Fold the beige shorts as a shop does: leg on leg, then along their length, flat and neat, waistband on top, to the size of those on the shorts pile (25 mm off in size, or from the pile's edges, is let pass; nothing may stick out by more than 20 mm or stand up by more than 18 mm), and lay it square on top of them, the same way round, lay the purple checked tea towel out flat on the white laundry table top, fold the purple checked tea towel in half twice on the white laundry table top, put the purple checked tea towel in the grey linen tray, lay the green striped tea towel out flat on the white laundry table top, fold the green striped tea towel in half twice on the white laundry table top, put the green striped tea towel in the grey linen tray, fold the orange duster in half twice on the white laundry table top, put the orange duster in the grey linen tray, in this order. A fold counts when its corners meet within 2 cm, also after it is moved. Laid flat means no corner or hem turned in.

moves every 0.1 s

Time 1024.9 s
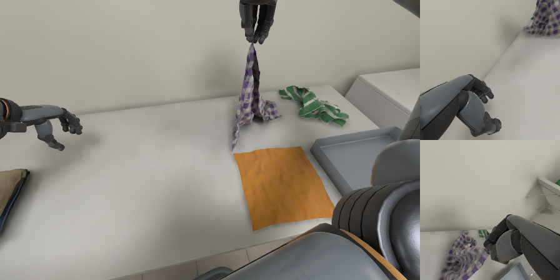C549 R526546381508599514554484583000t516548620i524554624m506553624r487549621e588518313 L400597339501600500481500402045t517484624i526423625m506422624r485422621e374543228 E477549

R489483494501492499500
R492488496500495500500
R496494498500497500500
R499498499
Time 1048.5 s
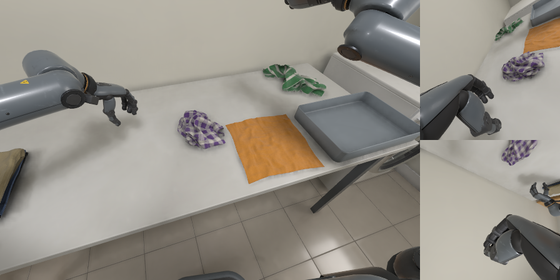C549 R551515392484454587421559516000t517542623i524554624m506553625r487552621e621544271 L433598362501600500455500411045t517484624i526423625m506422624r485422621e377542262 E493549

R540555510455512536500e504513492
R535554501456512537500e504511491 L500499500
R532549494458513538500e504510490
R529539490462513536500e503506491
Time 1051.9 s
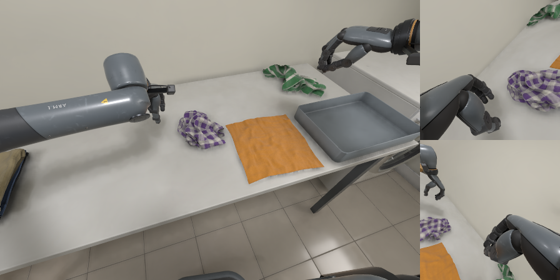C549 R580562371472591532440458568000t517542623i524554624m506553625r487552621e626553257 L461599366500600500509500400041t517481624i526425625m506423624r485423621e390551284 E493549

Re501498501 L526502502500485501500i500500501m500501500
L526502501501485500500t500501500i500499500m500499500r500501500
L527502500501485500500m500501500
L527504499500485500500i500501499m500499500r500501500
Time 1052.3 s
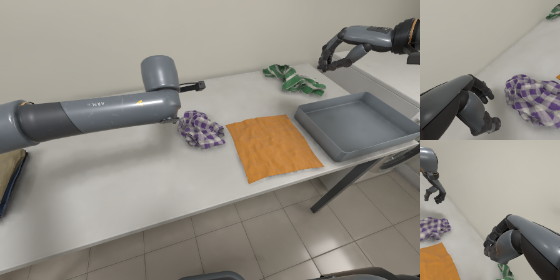C549 R580562371472591532440458568000t517542623i524554624m506553625r487552621e626553257 L471599367500600501529501404041t517482623i526425625m506424624r485424621e402552294 E493549

L529504499501485501500i500501500m500502500
L529505499501485501500t500499500r500501500
L528506498501485500500t500497500m500501500r500501500
L528507498501485500500t500498500i500501500m500501500r500501500
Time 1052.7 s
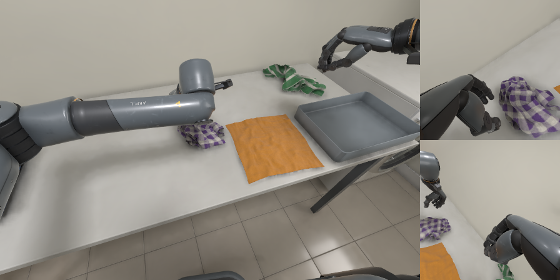C549 R580562371472591532440458568000t517542623i524554624m506553625r487552621e626553257 L485602366499600501553502415038t517481623i526426624m506425624r485425621e417555302 E493549

L528508497501485501500t500497500r500501500
L528509497500485501500t500500501i500501500m500502500r500501500e538503510
L527510498500486500500t500498500i500501500m500501500r500501500e536496508
L525510499501486500500t500500501i500501500m500501500r500501500e536495506
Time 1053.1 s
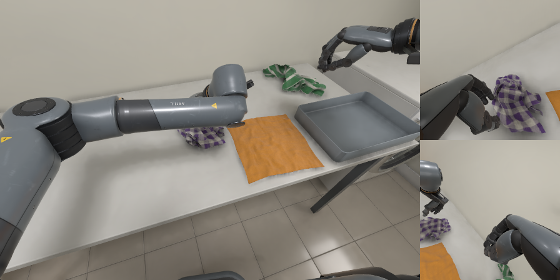C549 R580561371472591532440458568000t517542623i524554624m506553625r487552621e626553257 L497606365497600501571503430036t517479624i526427624m506427624r485426621e433556307 E493549

L524511499501485501500t500500499r500501500e539495504
L523513500501485501500t500500499i500501500m500501500r500501500e540493502
L520514501501485500500t500500499r500501500e538495500
L518514502501486500500e536499497
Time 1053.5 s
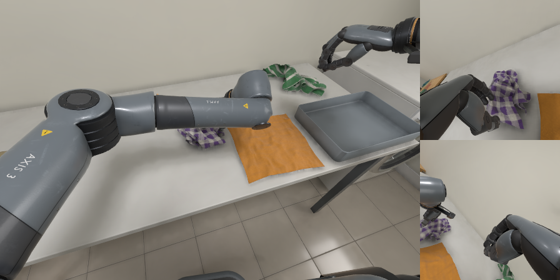C549 R580561371472591532440458568000t517542623i524554624m506553625r487552621e626552257 L507611365496600502586505449034t517478623i526428624m506428624r485428621e451553308 E493549

L514517502501491500500e531500497
L511520502501495500500e524499496
L507519502e517503497
R500499500 L505515502
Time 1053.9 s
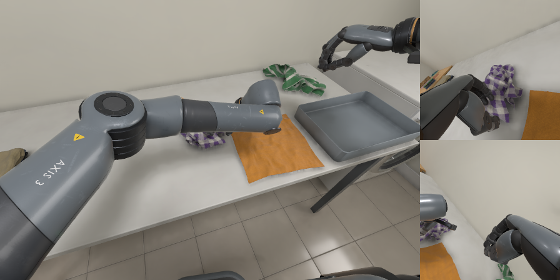C549 R580561371472591532440458568000t517542623i524554624m506553625r487552621e626552257 L512619366495600502590505457034t517478623i526428624m506428624r485428621e462554306 E493549

L502509501
hold
L499500500500500500500
hold
hold
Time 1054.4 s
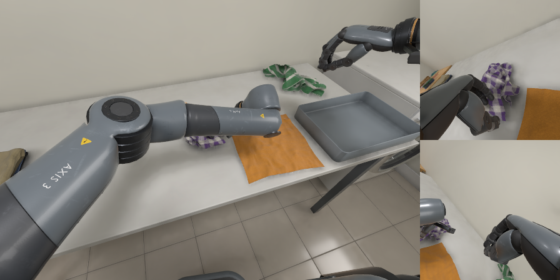C549 R580561371472591532440458568000t517542623i524554624m506553625r487552621e626553257 L513622366495600502590505457034t517478623i526428624m506428624r485428621e463556305 E493549

L500503499
L500506499
L500510499
L500513499
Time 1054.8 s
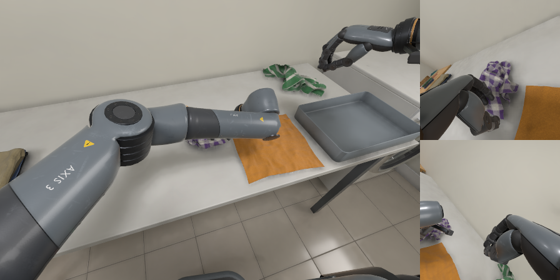C549 R580561371472591532440458568000t517542623i524554624m506553625r487552621e626553257 L513625366495600502590505457034t517478623i526428624m506428624r485428621e463557305 E493549

L500513499
L500511499
L500509499
L500506499
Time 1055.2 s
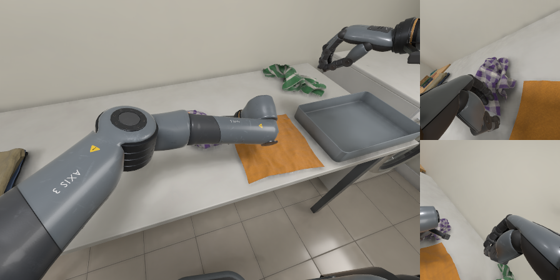C549 R580561371472591532440458568000t517542623i524554624m506553625r487552621e626553257 L513630366495600502590505457034t517478623i526428624m506428624r485428621e464560304 E493549

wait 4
L500500500
L500501500
L500503500
L500503500
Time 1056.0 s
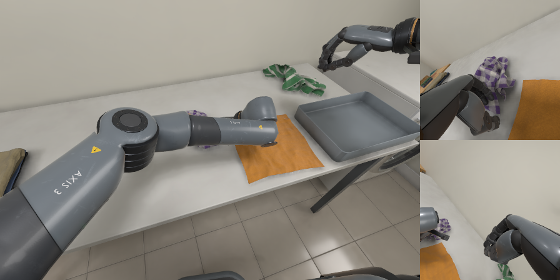C549 R580561371472591532440458568000t517542623i524554624m506553625r487552621e626553257 L513631366495600502590505457034t517478623i526428624m506428624r485428621e465561304 E493549

L500503500
L500503499
L500503499
L500503500
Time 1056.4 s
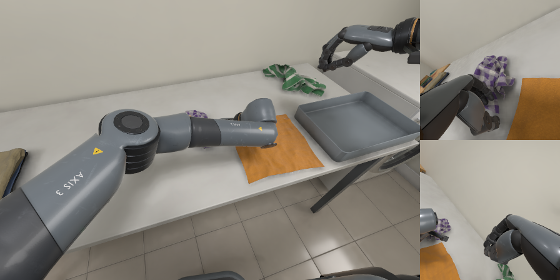C549 R580561371472591532440458568000t517542623i524554624m506553625r487552621e626553257 L513632366495600502590505457034t517478623i526428624m506428624r485428621e465561304 E493549

L500503500
L499503500
L499503500
L499503500t500500501
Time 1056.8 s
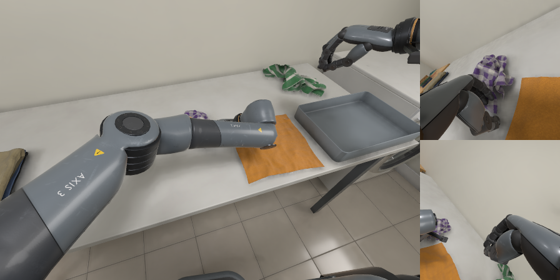C549 R580561371472591532440458568000t517542623i524554624m506553625r487552621e626553257 L513633366495600502590505457034t517479623i526428624m506428624r485428621e465562304 E493549

L500504500
hold
hold
L499503500
hold
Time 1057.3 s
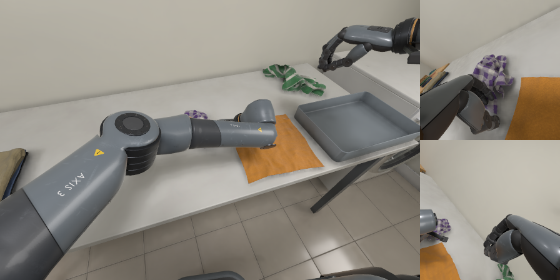C549 R580561371472591532440458568000t517542623i524554624m506553625r487552621e626553258 L513633366496600502590505457034t517478624i526428624m506428624r485428621e465562304 E493549

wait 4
Lt500499500r500504500
Lt501494499i500502500m500501500r500505500
Lt501489498i500505499m500502500
Lt501484496i499508498m500504499
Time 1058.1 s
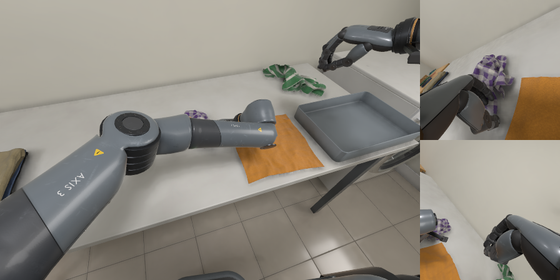C549 R580561371472591532440458568000t517542623i524554624m506553625r487552621e626553258 L513633366496600502590505457029t517475623i526430624m506429624r486432621e465562304 E493549

Lm500504499r500502500
L499502500t500497500i500501500m500502500r500502500
L500501500t500504501i500498501r500502500
L500502500t500506503r500502500
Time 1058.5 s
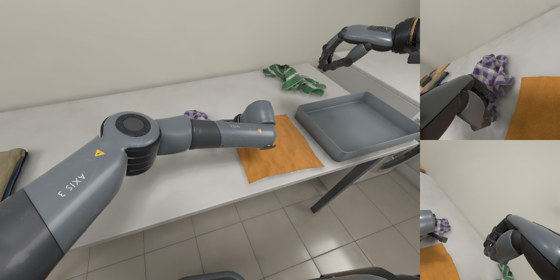C549 R580561371472591532440458568000t517542623i524554624m506553625r487552621e626553257 L513634366495600502590505457015t518464621i525434623m506432624r486434621e465562304 E493549

Lt500506502r500502500
L501503499t500506502i500499501
Lt499505501m500501500r500502500
R501501500
Lt500501501i500502500m500502500
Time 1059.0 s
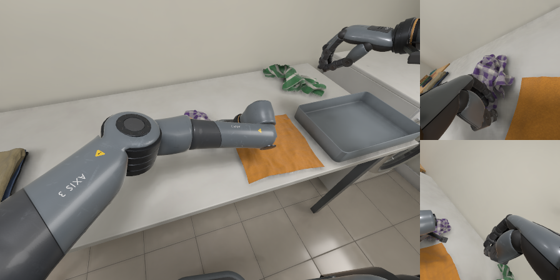C549 R580561371472591532440458568000t517542623i524554624m506553625r487552621e626553257 L513633366495600503590505457016t518465621i525433624m506432624r486437621e466562304 E493549

Lt500496500i500505499m500503500
R500500501 Lt501490497i499509498m500505499
Lt501486495i499511497m500506498r500501500
Lt502484494i499510497m500506498r500502500
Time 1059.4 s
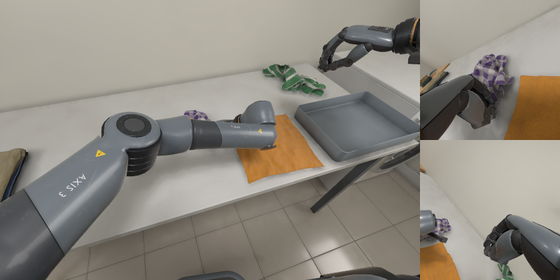C549 R580561371472591532440458568000t517542623i524554624m506553625r487552621e626553257 L513634366495600503590506457002t518457619i525441623m506437623r486438621e465563304 E493549

R499500501 L500502500t501490496m500505499r500503500
L500502500t501495499
Lt501497499i500504499r500503500
L500503500t500498500m500501500
Lt500500501i500502500m500501501r500502500
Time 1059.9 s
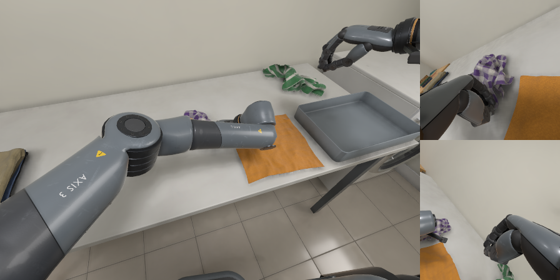C549 R580561371472591532440458568000t517542623i524554624m506553625r487552621e626553258 L513634366495600503590506457000t518454619i524444622m506441622r486442621e466563304 E493549

Lt500503502i500500501m500500501r500502500
Lt500504502
Lt500501501i500501501m500500501r500502500
L500504499
Lt501494498i500503499m500502500
L500504499t501492497i500505498m500503499r500502500
Lt502485493i499509496m500505498
L501503499t502484492i499510496m500505498
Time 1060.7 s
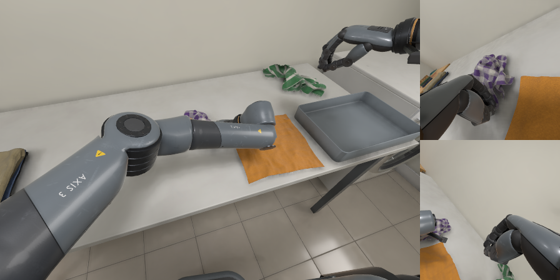C549 R580561371472591532440458568000t517542623i524554624m506553625r487552621e626553258 L512634366495600503590506457000t517454620i524445622m506443623r487445621e465563304 E493549

R500500500
Lt503485493m500503499
hold
Li499511496m500504499
Lr500501500
Lt504485493
Li499512496
Lr500501500
Li499512495m500505498
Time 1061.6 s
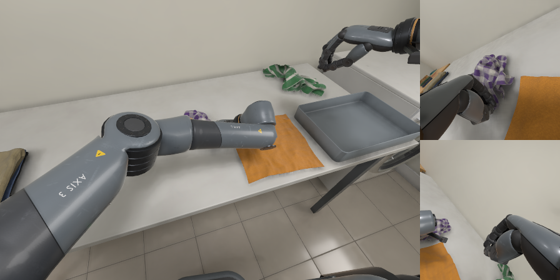C549 R580561371472591532440458568000t517542623i524554624m506553625r487552621e626553258 L513633366495600503590506457000t516452620i524445624m506445623r487447621e466563304 E493549

L500497500t504484492r500501500
L499490500i499513494
L497479500
L496467499
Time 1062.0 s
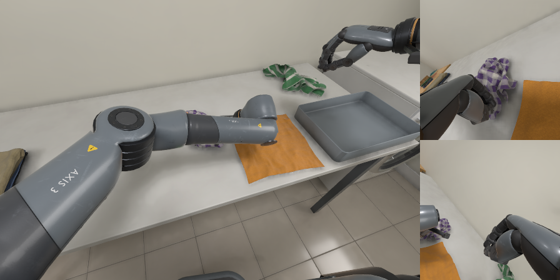C549 R580561371472591532440458568000t517542623i524554624m506553625r487552621e626553257 L512627365495600502590505457000t516452619i524445623m506446623r487447621e463560304 E493549

L493460499499502500500
L493467499499505500500t501506504i500501501m500502502r500505500e483476506
L496484500r500501500e491485503
Li500502501m500503501e498494500
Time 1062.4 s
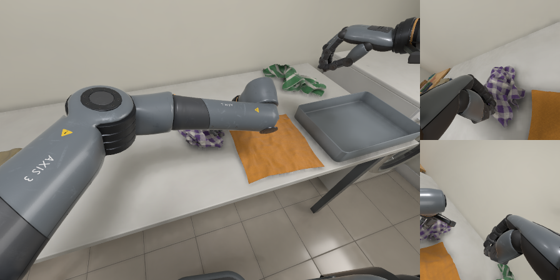C549 R580561371472591532440458568000t517542623i524554624m506553625r487552621e626553257 L510616365496600502588505453000t517456623i524445625m506447625r487450621e457552307 E493549

Lt501500500i500503499m500501499
R500500500 Lt501498499i500503499m500501499
Li500503499m500501499
Lm500501500
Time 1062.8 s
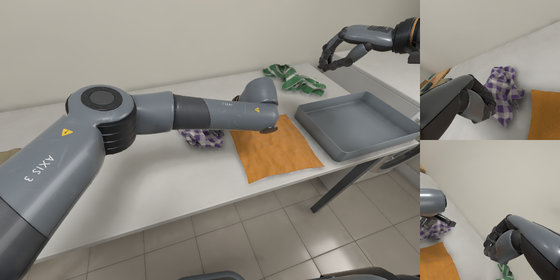C549 R580561371472591532440458568000t517542623i524554624m506553625r487552621e626553257 L510616365495600502588505453000t517457623i524446625m506447624r487449621e457551307 E493549

L498500500500499500500t500501500i500501499m500499500r500498500
L497500500500498500500t500505501i500498500m500496500r500495500
L495500499500497499500t500508501i500495500m500494500r499492500
L494501499500496499500t500506501i500497500m500496500r500495500
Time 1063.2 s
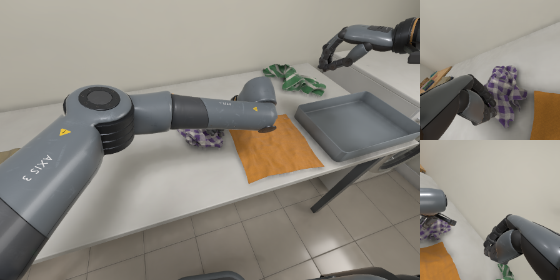C549 R580561371472591532440458568000t517542623i524554624m506553625r487552621e626553257 L508616365496600502590504457003t517462623i524443625m506443624r487443621e456552307 E493549

L494501499500496499500t500508500i501494500m500494500r499494500
L495502499500496499500t500504500i500497500m500497500r500497500
L496502500500496499500t500506500i501494500m500494500r499494500
L496503500500496500500t500503500i500497500m500497500r500497500
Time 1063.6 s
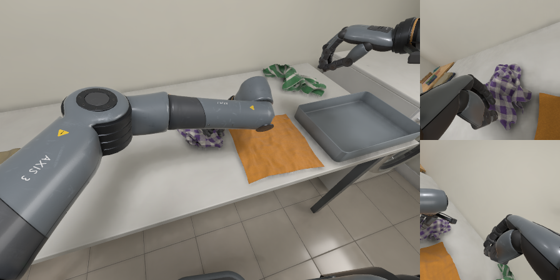C549 R580561371472591532440458568000t517542623i524554624m506553625r487552621e626553257 L506617365497600501593503462014t517468624i525438624m506438624r486438621e455552307 E493549

L496503499500496500500t500506500i501494500m500494500r499494500
L497504499500496499500t500503500i500497500m500497500r500497500
L498505500500496499500t500506500i501494500m500494500r499494500
L498506500499496499500t500503500i500497500m500497500r500497500
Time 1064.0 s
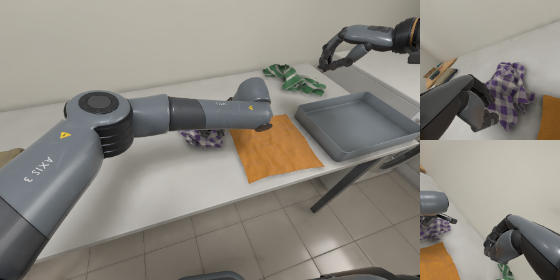C549 R580561371472591532440458568000t517542623i524554624m506553625r487552621e626553257 L505619365498600501595502468024t517473624i525432624m506433624r486432621e455554307 E493549

L499507499499496500500t500506500i501494500m500494500r499494500
L500509500500497500500
L500516500r500497500
L499520500i500499500
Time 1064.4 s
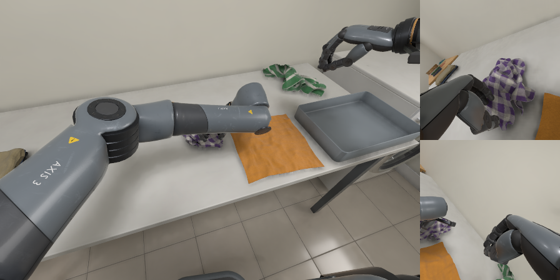C549 R580561371472591532440458568000t517542623i524554624m506553625r487552621e626553257 L505623365498600501596502471033t517478624i526428624m506428624r485428621e457557306 E493549

L500519499
L500514500
hold
hold
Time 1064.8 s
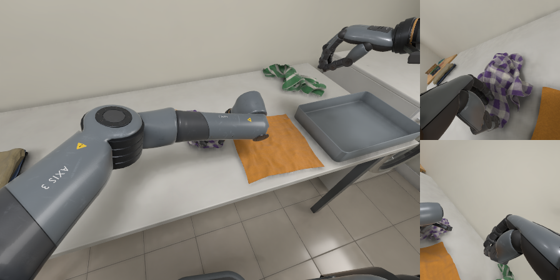C549 R580561371472591532440458568000t517542623i524554624m506553625r487552621e626553257 L505630365498600501596502471034t516478624i526428624m506428624r485428621e458560306 E493549

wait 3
L500500500
L500501500
L500503500
L499503500
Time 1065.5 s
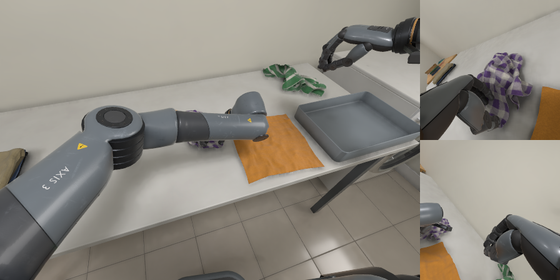C549 R580561371472591532440458568000t517542623i524554624m506553625r487552621e626553257 L505630365498600501596502471034t516478624i526428624m506428624r485428621e458561306 E493549

L499503500
L500503500
L500503500
L500503500
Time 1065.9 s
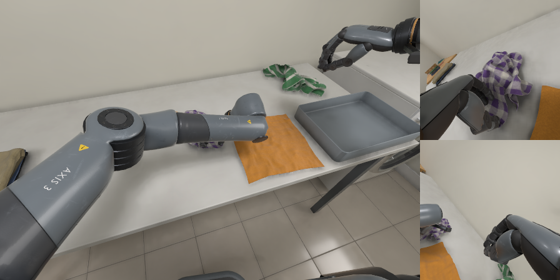C549 R580561371472591532440458568000t517542623i524554624m506553625r487552621e626553257 L505632365498600501596502471034t516478624i526428624m506428624r485428621e459561306 E493549

L500504500
L500504499
L499503500
L499503500m500500501
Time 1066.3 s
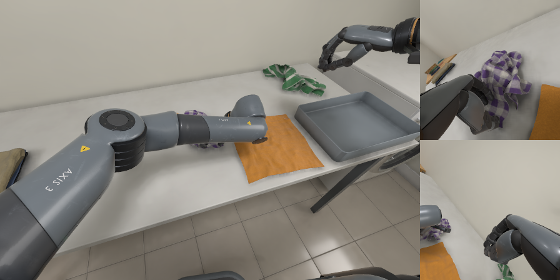C549 R580561371472591532440458568000t517542623i524554624m506553625r487552621e626553257 L505633365498600501596502471034t516478624i526428624m506428624r485428621e459562305 E493549

hold
hold
L500503500
hold
Li500500501
Lm500499500
hold
hold
Lm500499500
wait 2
Lt500499500i500502499r500503500
Lt501495499i500504499m500501500r501507500
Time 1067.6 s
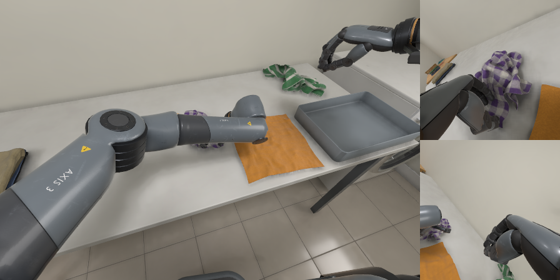C549 R580561371472591532440458568000t517542623i524554624m506553625r487552621e626553258 L505633365498600501596502471034t516478624i526428625m506428624r485428621e459562305 E493549

Lt501491499i499506499m500502500
Lt501491498i499506499
L500504499t501490498i499508499m500503500
Lt501489497i499509498m500504499r500502500
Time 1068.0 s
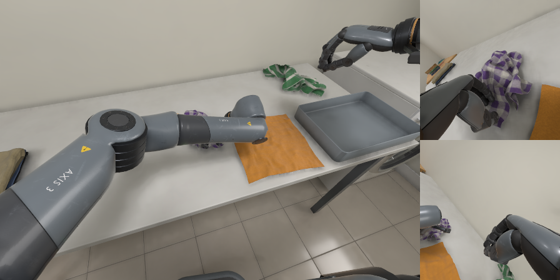C549 R580561371472591532440458568000t517542623i524554624m506553625r487552621e626553258 L505633365498600501596502471020t518469622i525433624m506431624r486434621e459562305 E493549

Lt501487497i499510498m500505499r500502500
Li499508498m500504499r500503500
L500500500500500500500t499511504i500496502m500500502r500498500
Lt499508503i500497501m500499501r500503500
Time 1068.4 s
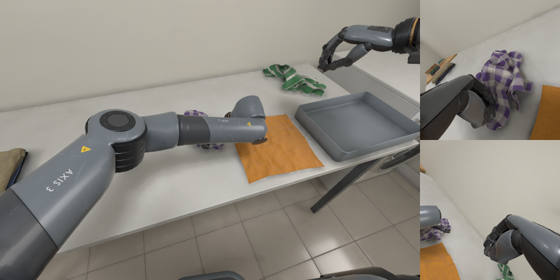C549 R580561371472591532440458568000t517542623i524554624m506553625r487552621e626553257 L505633365498600501596502471004t518459620i525441623m506436623r486437621e459562305 E493549

Lt499500500i500501500m500501500r500503500
Lt501486495i499507498m500504499r500505500
hold
Lt501494499i500503500
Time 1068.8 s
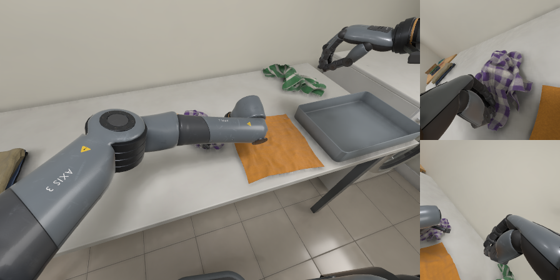C549 R580561371472591532440458568000t517542623i524554624m506553625r487552621e626553257 L505633365498600501596503471001t518458620i524443622m506437623r486440621e459562305 E493549

Lt499516505i501491503m500496502r499494500
Li501491502m500494502
Li501490502m500494502
Li501492501
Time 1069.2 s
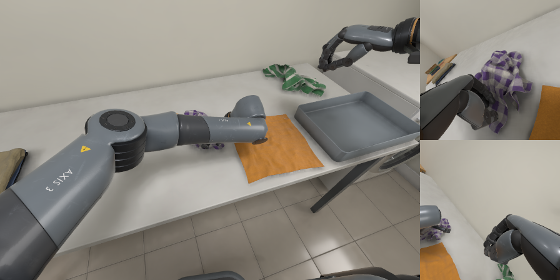C549 R580561371472591532440458568000t517542623i524554624m506553625r487552621e626553257 L505633365498600501596502471018t517470624i525436624m506434624r486435621e459562305 E493549

L499500500t500493500i500503501m500504501r500505500
L499497499m500505500
L500493498i499506500m500506500
L501489496t500494499i499508499m500506499r500505500
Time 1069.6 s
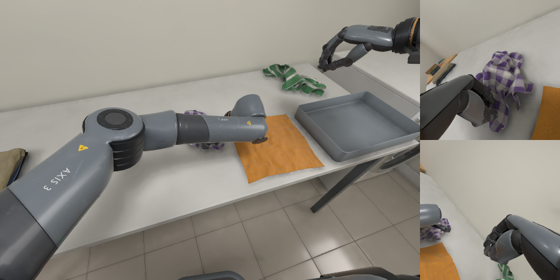C549 R580561371472591532440458568000t517542623i524554624m506553625r487552621e626553257 L505631364498600501596502471009t517464624i525439625m506438625r486439621e458561306 E493549

L500486495t500495500i499507500m500506500r500505500
L500485495i499506500m500505500r500505500
L500485495t500497500i499506500m500505500r500505500e494489502
L501485495t500495500i499507499m500506500r500505500e496484502
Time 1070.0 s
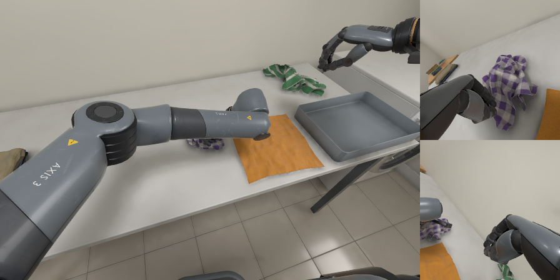C549 R580561371472591532440458568000t517542623i524554624m506553625r487552621e626553257 L505625362498600501596502471000t517459624i524446625m506444625r487445621e455558307 E493549

L500485495t501491497i499507498m500503499e497481502
L500487495t502483493i499511495m500505497e497483501
L500489496t500495498i500503498m500501499e499487501
L500492497t501494498i500505498m500502500e499489500
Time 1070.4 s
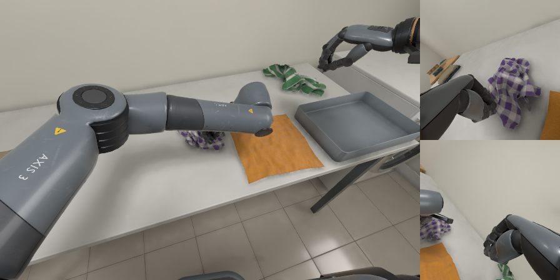C549 R580561371472591532440458568000t517542623i524554624m506553625r487552621e626553257 L505620360498600501596502472000t516457623i524448625m506448624r487448621e454551307 E493549

L500495499t501497499i500503499m500501500e502492501
L500498500t501497499m500501500
Li500503499
hold
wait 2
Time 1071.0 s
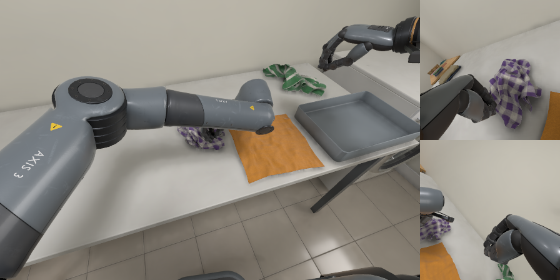C549 R580561371472591532440458568000t517542623i524554624m506553625r487552621e626552257 L505618360498600501596502472000t516458623i524447625m506448625r487448621e454548307 E493549

Lt500497499
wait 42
L500498500500503500500
L500497500500507500500
L500495500500512500500t501499499i500501499m500499500r500499500
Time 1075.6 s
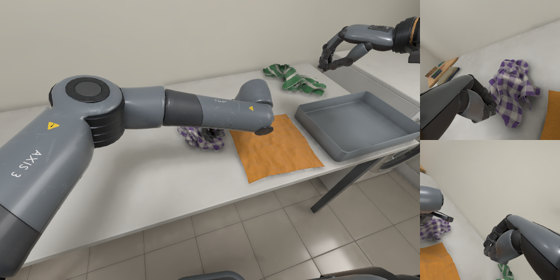C549 R580561371472591532440458568000t517542623i524554624m506553625r487552621e626553257 L505617360498600501595503468000t516458623i524447625m506448625r487448621e453548307 E493549

L500494501500515499500t500502500i500499500m500498500r500498500
L500494501500516499500t500507500i501495500m500494500r499494500
L500495501500516500500t500504500i500497500m500497500r500496500
L501495501499516500500t501505500i500495499m500495500r500495500
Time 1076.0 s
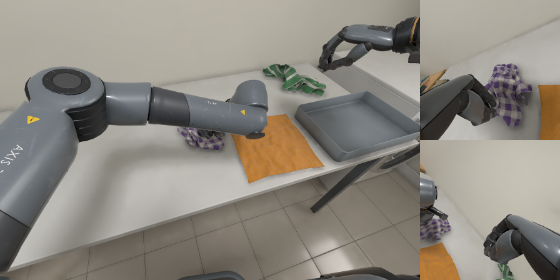C549 R580561371472591532440458568000t517542623i524554624m506553625r487552621e626553257 L505615360499600501584502445002t516462623i524444625m506444624r487444621e447544308 E493549

L501495501499516500500i500498499m500498500e487489499
L500495500500515500500t500504500i500497500m500496500r500496500
L500496500500515500500i500497500r500497500
L500496501500516500500t500503500m500497500r500497500
